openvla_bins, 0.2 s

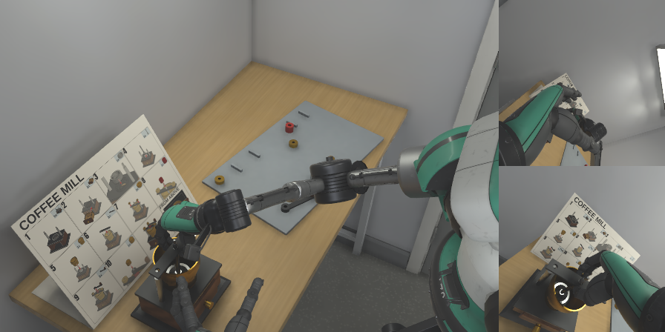R -154 169 1133, -14 66 74, -86 -45 24, 19, tips 15 29 124, 23 64 125, 6 64 125, -10 43 56, -22 42 51. L -46 181 828, 6 -80 60, 99 -3 -14, 96, tips 15 12 123, 21 -106 124, 4 -106 125, -13 -107 122, -28 -104 102. Base. Camera 1096, 0 -73 -69

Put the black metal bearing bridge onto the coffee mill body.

128 130 129 124 132 124 12 128 128 128 128 128 128 128 128 128 128 128 128 128 128 128 128 128 128 128 128 128 255 128 128 128 128 128 128 128 128 128 128 128 128 128 128 128 128 128 128
